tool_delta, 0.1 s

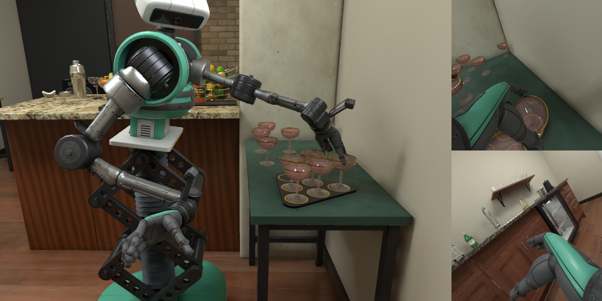R -137 388 599, 29 20 -94, -93 -17 -32, 96, tips 15 -12 123, 21 106 124, 4 106 125, -13 107 122, -28 104 102. L 383 345 1081, 43 89 -11, -25 0 -97, 96, tips 15 11 123, 24 -104 125, 6 -105 126, -10 -40 63, -21 -39 56. Base. Camera 465, 0 28 96, 100 1 0

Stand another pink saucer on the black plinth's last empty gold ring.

R500500500 L508490484500500500500t500501500i500498500m501499500r500500502l500500503 B500500500
